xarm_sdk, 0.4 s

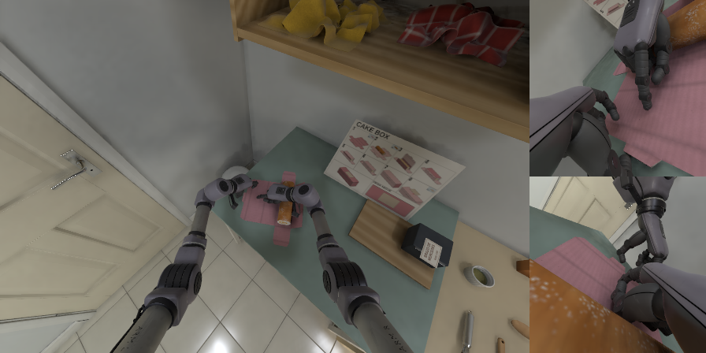R 603 -30 -6, 19 19 -96, 29 92 24, 0, tips 32 78 94, 27 111 121, 5 40 64, -11 37 59, -27 36 55. L 646 89 14, 19 0 -98, -64 76 -12, 33, tips 15 -14 111, 24 -79 112, 5 -44 74, -11 -40 66, -27 -38 60. Base. Head 0 57. Camera 230 0 787, 54 0 -84, 0 -100 0
right.set_servo_cartesian([603.1, -29.9, -6.2, 165.8, 6.7, 160.7])
right.set_gripper_position(0)
right.move_thumb(32.4, 78.0, 94.1)
right.move_index(26.6, 111.3, 121.0)
right.move_middle(5.0, 40.4, 64.0)
right.move_ring(-11.2, 37.2, 58.8)
right.move_little(-26.9, 36.4, 54.7)
left.set_servo_cartesian([646.0, 89.3, 13.7, -172.9, 8.1, -139.0])
left.set_gripper_position(291)
left.move_thumb(15.4, -13.6, 111.3)
left.move_index(23.8, -79.5, 112.1)
left.move_middle(5.0, -43.6, 74.1)
left.move_ring(-11.3, -40.5, 65.9)
left.move_little(-27.1, -37.7, 59.6)
base.move(0.0, 0.0, 0.0)
head.move(-0.1, 57.3)

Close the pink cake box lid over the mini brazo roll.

right.set_servo_cartesian([597.7, -34.1, -17.8, 168.4, 6.7, 161.1])
right.move_thumb(32.8, 78.1, 94.6)
right.move_index(24.6, 87.2, 126.0)
right.move_middle(5.0, 39.8, 64.6)
right.move_ring(-11.0, 37.3, 58.7)
right.move_little(-26.9, 35.7, 55.1)
left.set_servo_cartesian([644.7, 87.9, 8.7, -173.0, 8.0, -139.0])
left.set_gripper_position(297)
left.move_thumb(16.2, -13.5, 110.6)
left.move_index(24.0, -79.6, 112.1)
left.move_middle(5.0, -43.5, 73.8)
left.move_ring(-11.4, -40.4, 66.0)
left.move_little(-27.1, -37.7, 59.7)
base.move(0.0, -0.1, 0.0)
